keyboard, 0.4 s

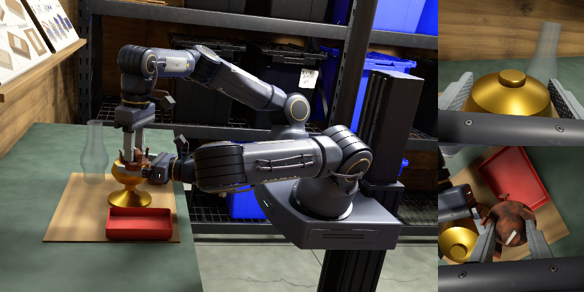R -170 362 947, 0 100 0, -33 0 -94, 38. L -203 438 1073, -98 3 20, 20 0 98, 99. Camera 561, 3 32 95, 99 -11 0

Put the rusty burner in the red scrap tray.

R> d5 f86 s20 q7 x10 L> x10
